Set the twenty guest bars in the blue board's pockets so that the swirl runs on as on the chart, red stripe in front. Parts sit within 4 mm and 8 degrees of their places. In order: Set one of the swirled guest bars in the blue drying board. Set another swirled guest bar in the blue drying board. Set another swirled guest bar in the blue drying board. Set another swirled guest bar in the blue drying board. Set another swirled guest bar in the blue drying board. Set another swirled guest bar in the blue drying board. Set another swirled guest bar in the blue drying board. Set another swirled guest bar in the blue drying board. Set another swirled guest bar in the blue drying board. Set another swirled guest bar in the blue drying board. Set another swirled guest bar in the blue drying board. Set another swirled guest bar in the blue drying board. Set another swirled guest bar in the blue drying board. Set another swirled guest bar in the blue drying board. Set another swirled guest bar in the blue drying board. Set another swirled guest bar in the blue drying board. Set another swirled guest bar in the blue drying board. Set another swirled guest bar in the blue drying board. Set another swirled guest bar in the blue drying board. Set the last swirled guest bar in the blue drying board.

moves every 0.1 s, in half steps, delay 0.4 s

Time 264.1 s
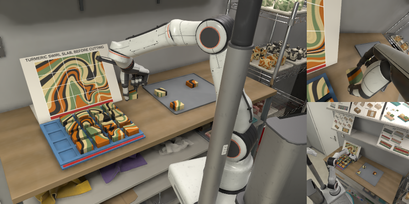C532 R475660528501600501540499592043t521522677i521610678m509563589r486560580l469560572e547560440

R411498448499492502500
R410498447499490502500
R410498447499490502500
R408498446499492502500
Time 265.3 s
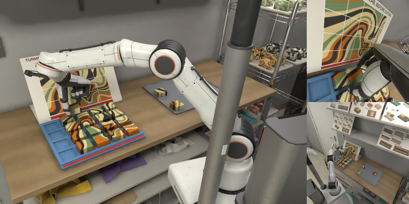C532 R414660493501600501523499597043t521522677i521610678m509563589r486560580l469560572e511582436

R469514482
R487508490
hold
hold
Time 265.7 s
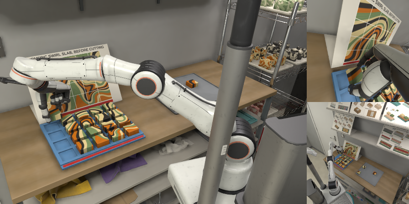C532 R398663484501600500518500598043t521522677i521610678m509563589r486560580l469560572e499597433

hold
hold
hold
R503496502
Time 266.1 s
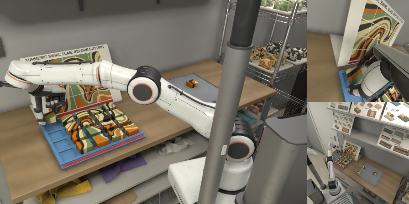C532 R396664482500600500518500598043t521522677i521610678m509563589r486560580l469560572e498599433

hold
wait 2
R507518498
R508538496
R505542496500502500500
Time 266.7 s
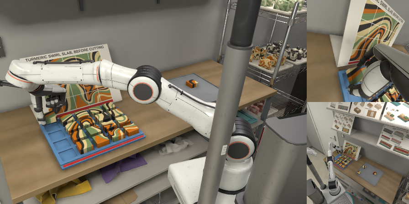C532 R396664483500600500518500598043t521522677i521610678m509563589r486560580l469560572e498599433

R502528497
R504518498
R503510500
R503502500
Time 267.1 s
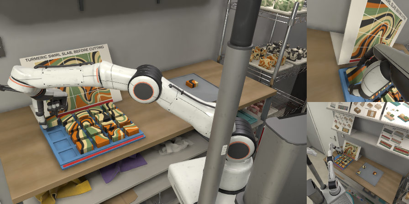C532 R397670482500600500518500598043t521522677i521610678m509563589r486560580l469560572e498598433

hold
hold
Rt501504500i500496500
Rt501500500i500499500
Rt500499500i500501500
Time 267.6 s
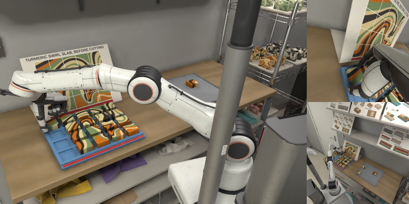C532 R397673482499600500519500598044t521522677i521610678m509563589r486560580l469560572e498599433

Rt500499500i500502500
Rt500498500i500503500
Rt500497500i500503500
Ri500503500
Rt499497500i500503500
R503492500i500503500
R503472500
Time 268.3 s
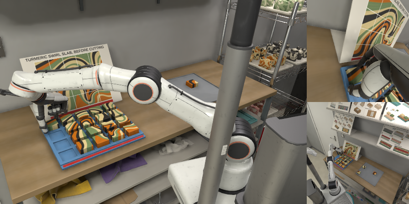C532 R397673482499600500519500598047t521520677i521612678m509563589r486560580l469560572e498599433

R514452508t500496500i500503500m500499505r501499502l500498503
R536440522t501498500i500501501m500498509r501499505l500498505
R560446537m500498510r501499505l500497508
R578462549t500501500m500500509r499498509l501499505
R588480556m500501506l501501504
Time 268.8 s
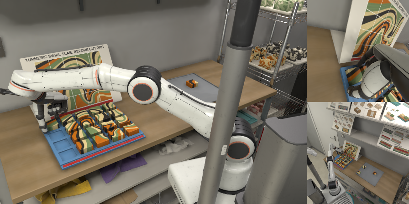C532 R397670483500600500519500598052t521517677i521616678m509563590r486560580l469560572e499597433

R593490560m500501504r499499506l501500502
R593494560r500500503l500500502
R593496560r500500502l500499502
R590496560
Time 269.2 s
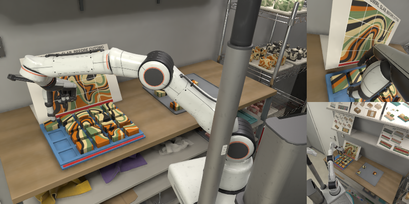C532 R408661490499600500519500598053t521515677i521617679m509561601r486558587l469556580e508585435

R590498560l501499501
R591498559l501499501
R591498559
R591496559
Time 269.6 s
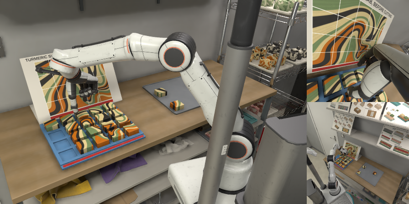C532 R430660505499600500519500598053t521516677i521617679m509562605r486557593l469556583e526569439

R591496559
R591498559
R590498560
R590498560
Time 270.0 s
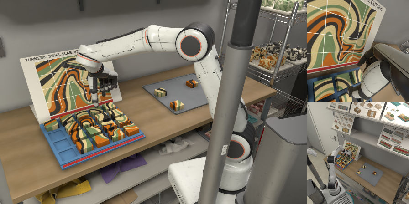C532 R447660517499600500519500598053t521516677i521617679m509562605r486557593l469555584e536564440

R593496560
R591496559
R591498559
R590498560
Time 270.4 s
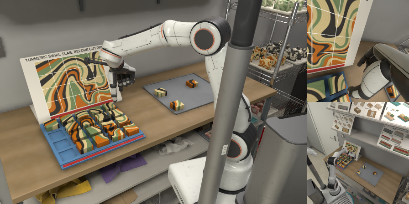C532 R469660532499600500518501598053t521516677i521617679m509562605r486557593l469555584e548559442

R592498561
R593500560
R591504559
R585510556
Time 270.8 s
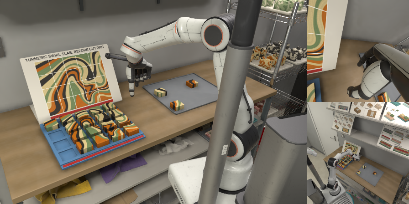C532 R489660546500600499518501598053t521516677i521617679m509562605r486557593l469555584e556558443

R577520550
R560526537
R536528522
R516522509
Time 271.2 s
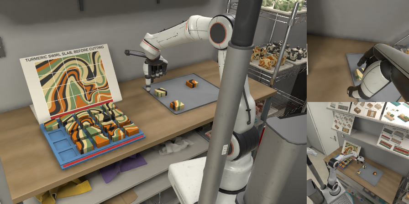C532 R506660557500600499518501598053t521516677i521617679m509562605r486557593l469555584e559557445

hold
R501500498
hold
hold
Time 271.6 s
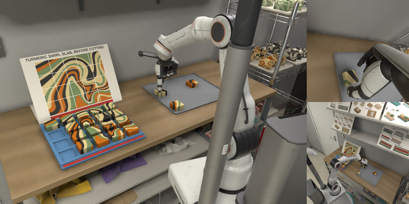C532 R519666567500600499519501598053t521516677i521617679m509562605r486557593l469555584e561559449

hold
hold
R500498497
hold
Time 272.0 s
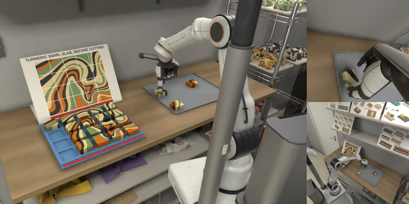C532 R519667567500600500519500598053t521516677i521617679m509562605r486557593l469555584e561559450

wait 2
R500516497
R500534497499502502500t500502500i500498500
R500536497t500504500i500496500
R501528498t500504500
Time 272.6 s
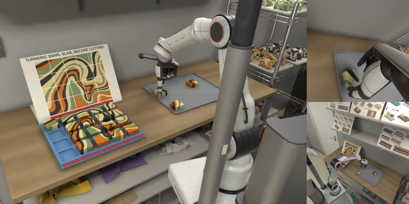C532 R519667567500600500519500598053t521516677i521617679m509562605r486557593l469555584e561559449

R501516498t500504500i500495500
R502506497t500504500i500495500
R502500497t500504500i500494500
Rt500500499i500498500
